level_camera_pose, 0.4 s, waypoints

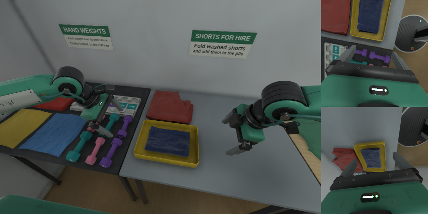R 241 396 271, -17 96 21, -16 18 -97, 110. L -181 396 341, 37 92 11, -16 18 -97, 110. Base. Head 9 43. Camera 1451, 0 69 73, 100 0 0
R560599318483596521484518403110 L455599335537592511484518403110 B500500500 E500500

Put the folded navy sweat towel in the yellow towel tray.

R563595317482597518485515402110 L452596335537592509484516402110
